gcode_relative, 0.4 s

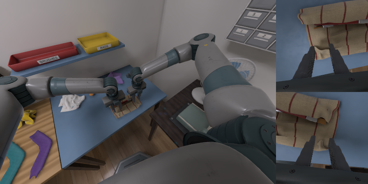R 533 -186 56, 7 1 -100, 21 -98 1, 35. L 504 -26 57, 7 1 -100, 16 -99 0, 37. Base. Head -23 49. Camera 128 -31 650, 60 -25 -76, -38 -92 0

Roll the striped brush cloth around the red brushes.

T1 G91 G1 X-1.6 Y0.3 Z-1.3
T2 G91 G1 X-1.8 Y-2.0 Z-1.4 A0.2 B0.7 C-11.8 S36.7
